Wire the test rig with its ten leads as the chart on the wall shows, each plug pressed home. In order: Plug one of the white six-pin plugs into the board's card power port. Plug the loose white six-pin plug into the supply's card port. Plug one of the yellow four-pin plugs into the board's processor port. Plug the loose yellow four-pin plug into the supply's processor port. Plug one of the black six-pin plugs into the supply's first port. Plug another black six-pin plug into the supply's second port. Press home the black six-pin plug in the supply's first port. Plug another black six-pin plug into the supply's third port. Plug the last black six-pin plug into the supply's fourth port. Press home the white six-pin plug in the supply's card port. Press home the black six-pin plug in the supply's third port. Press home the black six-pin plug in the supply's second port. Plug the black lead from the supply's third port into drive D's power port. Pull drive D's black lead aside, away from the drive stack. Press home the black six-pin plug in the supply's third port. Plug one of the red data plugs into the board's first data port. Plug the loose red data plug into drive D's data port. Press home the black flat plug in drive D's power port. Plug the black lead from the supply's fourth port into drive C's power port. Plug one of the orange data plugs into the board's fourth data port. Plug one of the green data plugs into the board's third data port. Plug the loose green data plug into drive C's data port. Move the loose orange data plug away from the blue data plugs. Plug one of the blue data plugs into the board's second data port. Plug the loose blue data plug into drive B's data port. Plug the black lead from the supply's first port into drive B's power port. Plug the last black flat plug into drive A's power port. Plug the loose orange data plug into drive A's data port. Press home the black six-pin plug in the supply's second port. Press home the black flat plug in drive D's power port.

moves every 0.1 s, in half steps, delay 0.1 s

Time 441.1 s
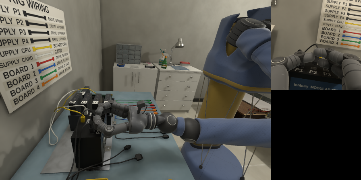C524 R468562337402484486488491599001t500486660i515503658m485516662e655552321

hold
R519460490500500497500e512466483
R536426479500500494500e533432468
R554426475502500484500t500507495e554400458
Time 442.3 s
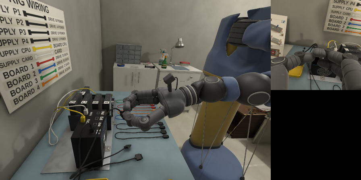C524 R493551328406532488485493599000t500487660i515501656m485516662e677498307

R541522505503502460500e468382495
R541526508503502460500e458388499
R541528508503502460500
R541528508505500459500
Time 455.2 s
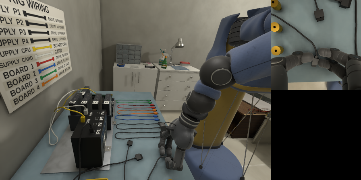C524 R534605335477597500499500600009t500483659i515514660m485515661e638456307

Ri500494500
Rt500503498i500499498m500498499
Rt500509496i500496497m500493497
Rt500513494i500493495m500489495
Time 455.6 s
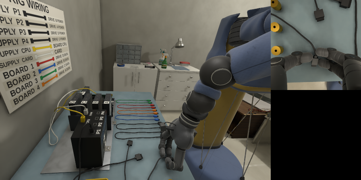C524 R534605335477597500499500600009t500481659i515509660m485516660e638456307

Rt500513494i500491495m500489495
Rt500512494m500489495
hold
Ri500491496m500488495
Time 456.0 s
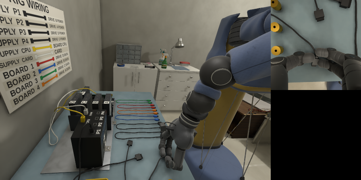C524 R534605335477597500499500600003t500486657i515508659m485515660e638456307

Ri500491495m500488494
Rt500511494
Rt500510495i500493496m500489495
Rt500502498i500502498m500496497
Rt500494501i500511500m500504499
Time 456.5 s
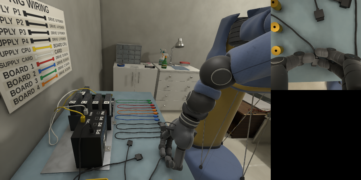C524 R534605335477597500499500600003t500486657i515507659m485515660e638456307

Rt500491501i500513500m500506500
Rt500491502i500512501m500507500
Rt500495501i500506501m500504501
Rt500499500i500502500m500501500
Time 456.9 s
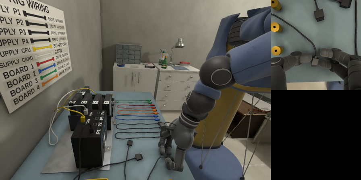C524 R534605335477597500499500600020t500478659i515520660m485520660e638456307

hold
Ri500499500
hold
R501494501493500501500e482494504
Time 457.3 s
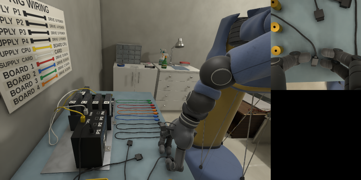C524 R534605335477597500499500600023t500477659i515522660m485522660e638456307

R501492504479500501500
R501492507470498501500
R500494506467498501500
R500494503475498503500
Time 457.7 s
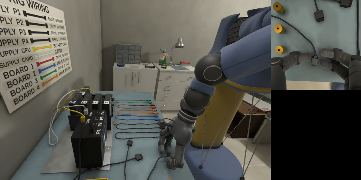C524 R534604335476596487498513599022t500477659i515521660m485522660e631452309

R500496503487500501500
hold
hold
R504498501
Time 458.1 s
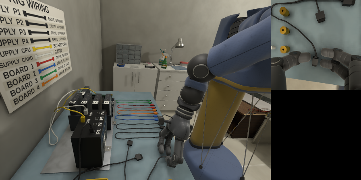C524 R534604335475594476498524597022t500477659i515521660m485521660e625451310

R504502501
R504504501
R503504500m500501501
hold
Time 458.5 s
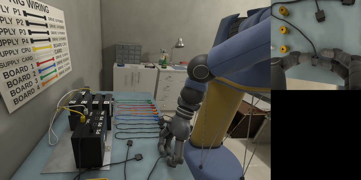C524 R534604335476594477498524597021t500477659i515521660m485520659e625451310

Rm500502502
hold
Rm500503503
R503504500
R503506500
R501508499m500503504
Rm500504504
hold
Rm500505505
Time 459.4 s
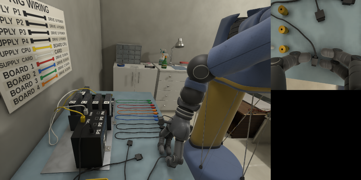C524 R534605335476594478498523597021t500477659i515521660m485520658e625452310

hold
Rt500504500i500496500m500500504
Rt500505500i500495500m500498502
Rt500505500i500495500m500497502
Rt500504500i500495500m500497502
Rt500503500i500495500m500497502
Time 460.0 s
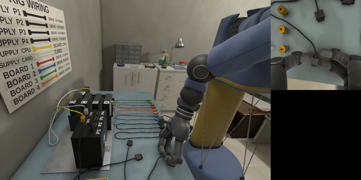C524 R534605335476595478498522597014t500481659i515517660m485518658e625452310

R503506497496500501500t500503500i500495500m500497502
Rt500504500i500495500
Rt500499500i500495500m500502502
Rt500500499i500499500m500501501
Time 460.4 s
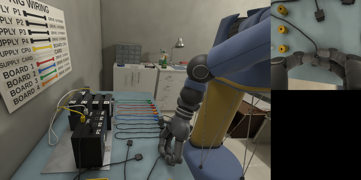C524 R534605335476595478497522597007t500484659i515511660m485516659e625452310

Rt500505496i500496497m500497499
Rt500511494i500493496m500492498
R503506497t500513492i500491494m500490496
Rt500512493
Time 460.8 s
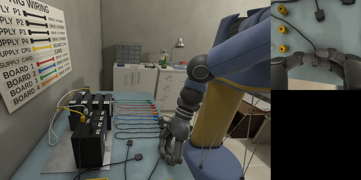C524 R534605335476595478497522597005t500485658i515509659m485517658e625452310

Rt500512493
hold
Ri500492496m500489497
hold
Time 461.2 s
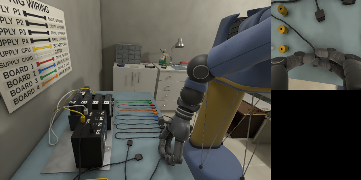C524 R534605335476595478497522597003t500486658i515508659m485517658e625452310

hold
Rt500510493i500494496m500490497
Rt500503497i500502499m500496500
Rt500494499i500511500m500503501
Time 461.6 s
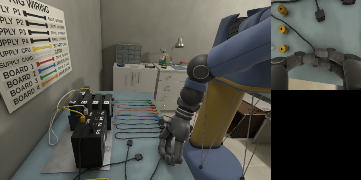C524 R534605335476595478497522597003t500486658i515507659m485517658e625452310

Rt500491500i500513501m500505502
Rt500491501i500512501m500506502
Rt500495501i500506501m500506503
Rm500506503
